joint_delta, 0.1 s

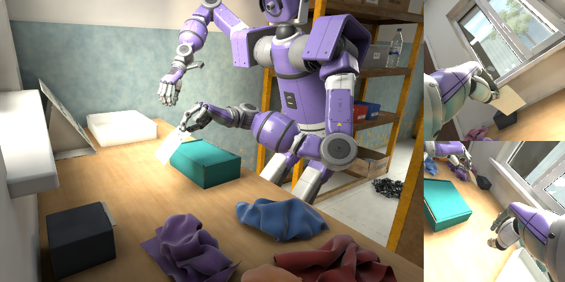R joints 18 131 -17 133 2 -3 105, 426 -272 942, 11 4 -99, 85 52 11, 20, tips 15 29 124, 21 64 125, 4 65 125, -12 65 122. L joints 51 29 -58 124 -54 -69 74, 534 61 931, 85 3 -53, -53 -2 -85, 0, tips 15 -43 124, 21 -52 124, 9 -52 125, -10 -43 56. Torso joints 382. Base. Camera 870 729 1155, -51 -80 -33, -85 53 2

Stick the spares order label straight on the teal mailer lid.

R416522595475492535492501t500500500i500500500m500500500r500501500 L472471467536453459467500t500473486i499515493m497512493r500500500
